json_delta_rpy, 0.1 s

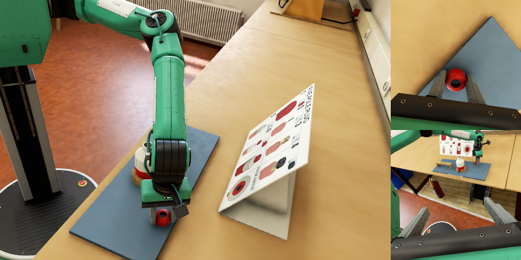R 372 -232 366, 27 80 -54, 94 -34 -4, 110. L 768 273 31, 0 -1 -100, -32 -95 1, 38. Camera 1153 49 652, -65 47 -60, 50 86 13

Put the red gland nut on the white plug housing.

{"left": {"position": {"x": -2.3, "y": 0.3, "z": 15.3}, "rotation": {"roll": 0.0, "pitch": 0.0, "yaw": 0.4}, "grip": 0.26}}
